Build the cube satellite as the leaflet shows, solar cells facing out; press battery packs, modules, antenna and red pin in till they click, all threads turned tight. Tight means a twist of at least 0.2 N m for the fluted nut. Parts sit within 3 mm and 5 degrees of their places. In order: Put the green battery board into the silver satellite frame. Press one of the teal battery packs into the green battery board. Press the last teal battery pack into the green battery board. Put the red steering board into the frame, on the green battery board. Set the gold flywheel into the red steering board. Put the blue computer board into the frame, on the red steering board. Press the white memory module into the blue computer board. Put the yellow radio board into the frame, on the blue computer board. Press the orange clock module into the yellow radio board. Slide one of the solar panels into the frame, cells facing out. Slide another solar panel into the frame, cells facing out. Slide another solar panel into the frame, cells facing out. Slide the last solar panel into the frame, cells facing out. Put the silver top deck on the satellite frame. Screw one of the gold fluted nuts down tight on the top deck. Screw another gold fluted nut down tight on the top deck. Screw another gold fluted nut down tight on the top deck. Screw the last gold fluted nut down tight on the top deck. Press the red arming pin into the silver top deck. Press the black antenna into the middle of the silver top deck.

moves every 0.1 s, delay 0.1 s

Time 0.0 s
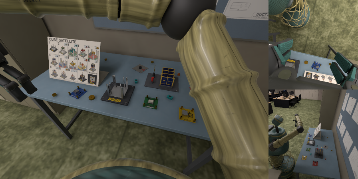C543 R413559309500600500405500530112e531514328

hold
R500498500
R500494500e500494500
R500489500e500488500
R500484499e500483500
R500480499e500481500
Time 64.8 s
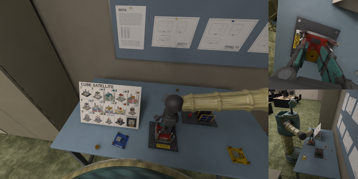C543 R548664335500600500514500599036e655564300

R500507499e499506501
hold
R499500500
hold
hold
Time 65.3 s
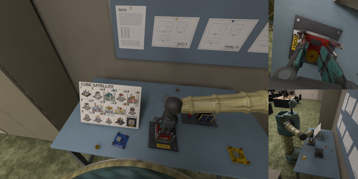C543 R548667335500600500514500599036e655566301

R500504500
R500508500500499500500
R500509500
R500508500
hold
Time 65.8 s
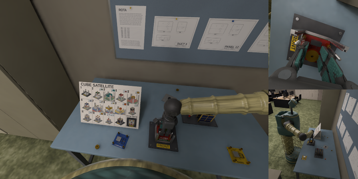C543 R549670335500600500513500599036e654568301

R499501499
hold
hold
R500501500500500500510
R500501500500500500507
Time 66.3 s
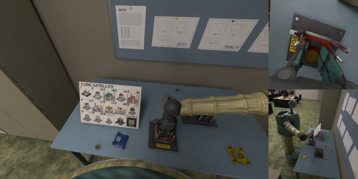C543 R548671335500600500513500599036e654568301

hold
hold
R499498500
R500488500
R500476500
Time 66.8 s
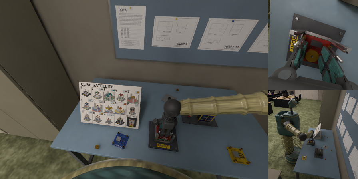C543 R548671335500600500513500599043e654568301

R500464500e502479493
R497457500500502500500e501477493
R487460499500510500500e493478502
R473470498499519500500e482482516
R460485497499527500500e472491529
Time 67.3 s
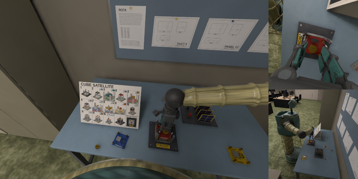C543 R544651335500600500524500597043e654557299

R452499497500533500511e462501538
R449507496500535500500
R450510495500535500500
R450510495500535500500
R449510496500535501500e455511533
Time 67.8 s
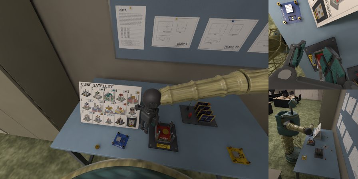C543 R521651333501600500572500569054e634556319

R449510496500536501500e456513530
R450510496500536501500e453514528
R451511496500534500500e452514526
R452514495500533500500e452516523
R456520496501531501500e456520519
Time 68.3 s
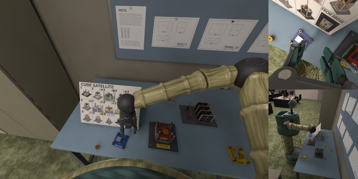C543 R494657331501600499600499509054e607562335

R464524497501526501500
R476524498500518501500
R487522499500510501500
R495515500501504500500
R499508499
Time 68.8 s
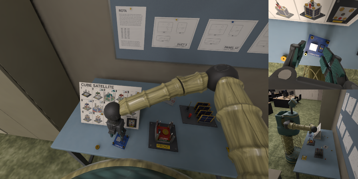C543 R476671329500600499594500467054e589573343

R500503499
R500501500500500501500
hold
hold
R501508499500500500486
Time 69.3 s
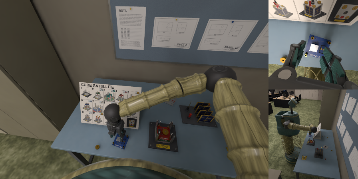C543 R476672329500600500594500466054e588575343

R502516498
R501519498
R501517499
R501514499
R500511499
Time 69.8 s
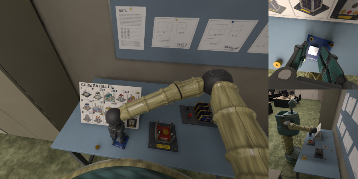C543 R477680329500600500594500466040e588579343

R499506500
hold
hold
R500500500500500500460
hold
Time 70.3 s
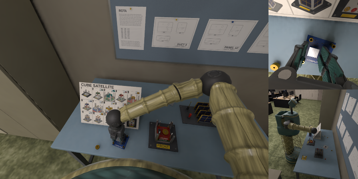C543 R477683329500600500594500466040e587581343

hold
hold
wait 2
R502487500
R505475500
R516465501500499500500
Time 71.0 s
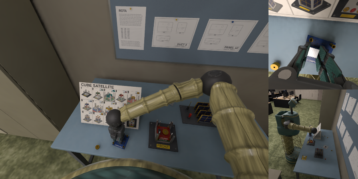C543 R477683328500600500594500466027e588580343

R528462502500497499500e533474489
R538465504500496499500e541474485
R544471505499496500500e546476480
R547474506500496500500e548477476
R549478504500496499500e549482473
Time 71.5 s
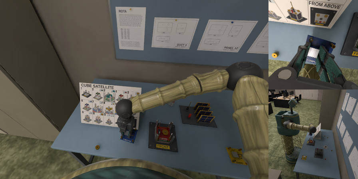C543 R493663330499600500596501471027e607566336

R549477505500496499500
R549479505499496499500
R549479505499496499500
R549479505500496499500e545488462
R550481506500496499500
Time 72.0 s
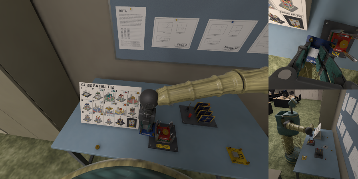C543 R520650333500600500598500479027e634556319

R548487505499496500500
R540497504500496500500
R530507503500497499500
R516512502
R506512502
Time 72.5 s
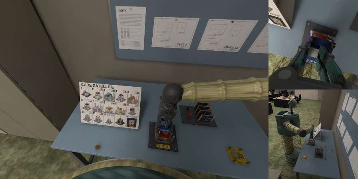C543 R542645335499600500599501485027e653554300

R501508501e501507501
R500504500
R500502500
hold
hold
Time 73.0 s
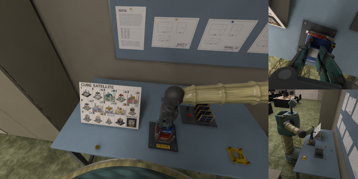C543 R545650336500600500599500486027e654556299

hold
R499503500500499500500
R498508500
R499509500
R500508500
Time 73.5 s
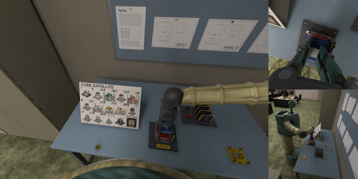C543 R545652336500600500599500487027e653557300

R500507500
R500508500
R499508500
R499507500
R500505500
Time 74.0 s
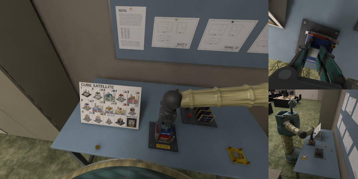C543 R545657336500600500599500487027e653560301

hold
hold
hold
hold
hold
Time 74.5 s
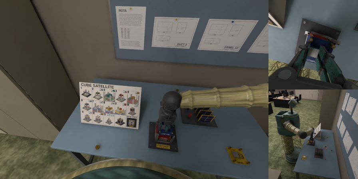C543 R545658336500600500599500487027e653561302

R500508500
R500516500
R499517500e500515503
R499515500e501513502
R500512500
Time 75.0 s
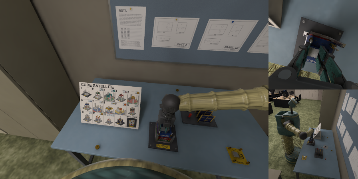C543 R545664336500600500599500487027e653564303

R499507500
R499503500
hold
hold
R500501500500500500510
R500501500501500500508
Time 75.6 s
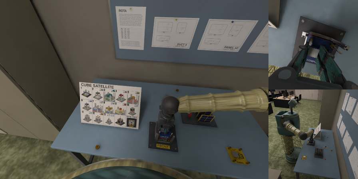C543 R545667336500600499599500487027e652567303

hold
R499500499
R499493499
R500481500
R500470504
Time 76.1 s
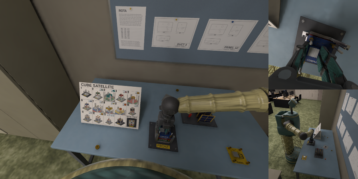C543 R545666336500600500599500487035e652566303

R499462510
R499470524499499500500e496485501
R499488541499497500500e489497511
R499502552500497500504e485504517
R498507555500497500500e484507519
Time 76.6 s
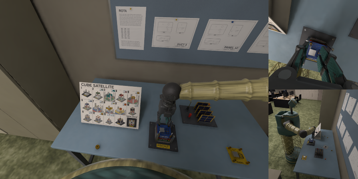C543 R545652347500600500599500489035e651558304

R497508555500497500500e481509521
R494509553501497500500e479509522
R490510553501496500500e474510525
R485510553501496500500e470510527
R478511549501496500500e468512527
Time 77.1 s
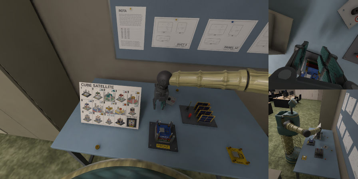C543 R543655373500600499600500494039e639562316

R471511546501496500500
R464510539501497500500
R458510533502497500500
R453510525502496500500
R449510518501496500500
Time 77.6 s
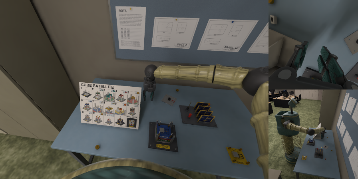C543 R526661400500600499600500502039e617569331

R446510513501497500500e453512521
R445509511501497500500e454513518
R447510509501497500500e454514516
R449512508501497500500
R455514507501497500500
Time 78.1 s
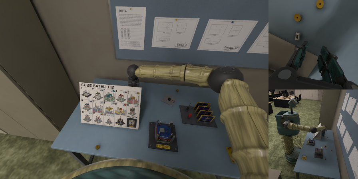C543 R500666407500600499600500508039e592576342

R466515505501498500500
R479513503
R490510501
R496505500
hold
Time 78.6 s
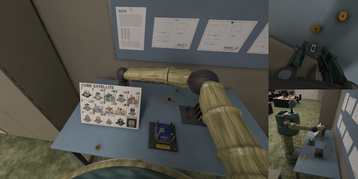C543 R482674411500600499599500511039e576582345

hold
hold
hold
R500501500
hold
R500500499500499500500
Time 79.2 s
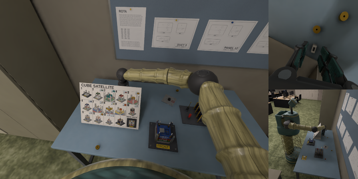C543 R482675411500600500599500511039e576582346

R500500499
hold
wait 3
R500500499
hold
Re475443502
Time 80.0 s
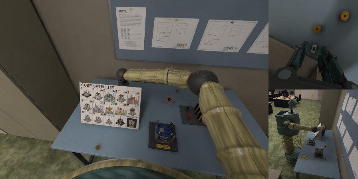C543 R482675410500600500599500512039e576582345

R500500500e441393498
Re412389487
hold
hold
hold
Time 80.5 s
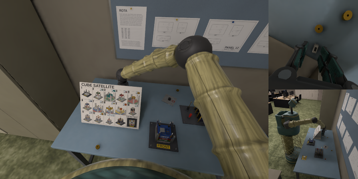C543 R482674411500600500599500512039e553547343

R503508499500500500486e508511503
R502513499500500500500e512518505
R500516498
R501513499
R501512498
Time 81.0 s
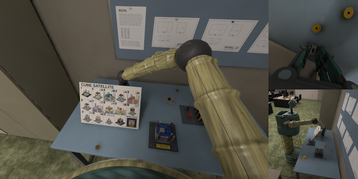C543 R482679410500600500599500512025e553550344

R501509500
R501505500
hold
hold
R500500500500500500474
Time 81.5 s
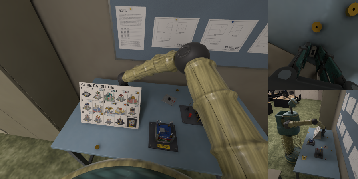C543 R483682410500600500599500512025e553553345

hold
R500500500
hold
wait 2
R506491499500501500500
R514482498
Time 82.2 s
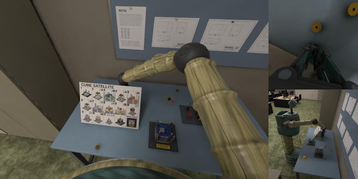C543 R483683410500600500599500512013e553553345

R528480496500502500500
R541483493499502500500
R548485492499502500500
R549487492499503500500e537479490
R550487492500503500500e536479488
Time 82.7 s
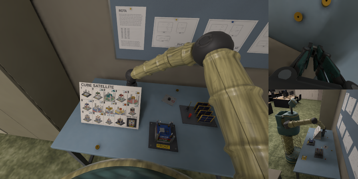C543 R497674408500600500600500509013e568542341

R549486490500503500500e537480487
R549486487499503500500e536480485
R548486485499503500500
R544486479499503499500
R542485474499504499500
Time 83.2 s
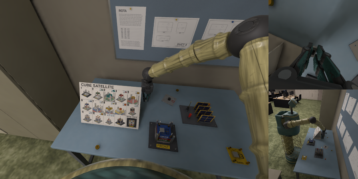C543 R525667402499600500600501503013e588530333

R537485468499504500500
R532485463500503500500
R526485459500503499500
R520485455499503499500e513468474
R514486452499503499500e508469475
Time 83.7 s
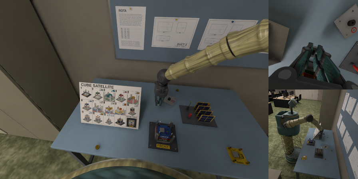C543 R546658382499600501600501496013e604515320

R509486451499503500500e506470475
R507487450499503500500
R506488449499503500500
R504489449499503500500
R504493450499503499500
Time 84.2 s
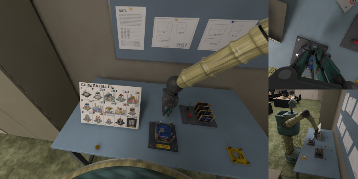C543 R552651355499600501599501490013e607498305

R504505457499503499500
R503517466
R501524482499501500500e479503515
R500527494e478509521
R500521499e484510517
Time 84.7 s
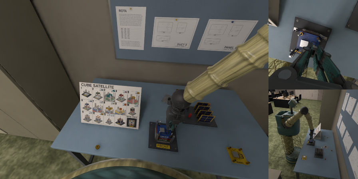C543 R554655335500600500599500486013e599491303

R500513500e489506510
R500507500e492504507
R499504500e494502504
R499502500e497501502
Re499501501
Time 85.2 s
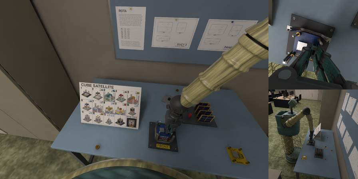C543 R554663334500600500599500486013e594495309

hold
R500500500
hold
R499504501
R499507501500499500500
R499508500
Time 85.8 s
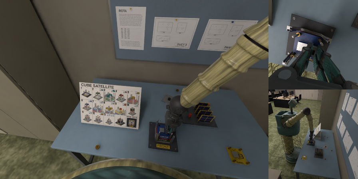C543 R554664335500600500599500486013e593495310

R500507500
R500507500
R500509500
R500510500
hold
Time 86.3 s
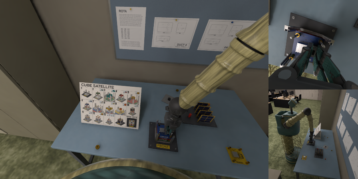C543 R554666335500600500599500487013e591497313

hold
R500506500
R500502500
R500500500
R500498500
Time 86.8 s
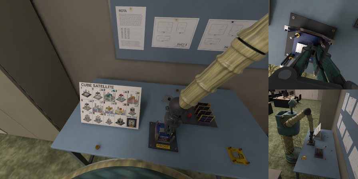C543 R554666334500600500599500487013e591496312

hold
hold
hold
R500501500
R500502500500500500510
R500502500500500500506
